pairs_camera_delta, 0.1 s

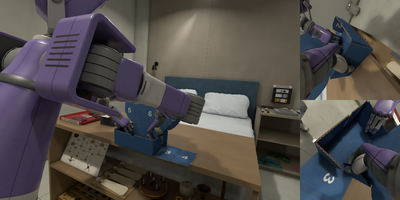R 51 229 913, 37 92 14, -83 26 50, 0, tips 19 39 124, 21 53 121, 5 48 115, -8 108 120. L -152 195 1005, 13 79 60, -86 -20 46, 19, tips 16 -42 124, 20 -84 129, 4 -68 127, -12 -77 121. Base. Camera 1192, 6 -99 -15

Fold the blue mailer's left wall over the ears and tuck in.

R: position x=+4 y=+15 z=-2 rotation rx=-2.7 ry=-0.2 rz=-1.4 thumb thumb_x=-8 thumb_y=+26 thumb_z=-12 index index_x=+0 index_y=-11 index_z=-5 middle middle_x=+0 middle_y=-3 middle_z=+0 ring ring_x=+3 ring_y=+1 ring_z=+0 | L: position x=+4 y=-2 z=-1 rotation rx=+0.1 ry=+0.0 rz=+0.1 grip=-19 thumb thumb_x=+3 thumb_y=-31 thumb_z=-16 index index_x=+0 index_y=+2 index_z=+0 middle middle_x=+1 middle_y=+17 middle_z=-7 ring ring_x=+0 ring_y=+3 ring_z=-1 | base forward=+0 left=+0 turn_left=+0.0
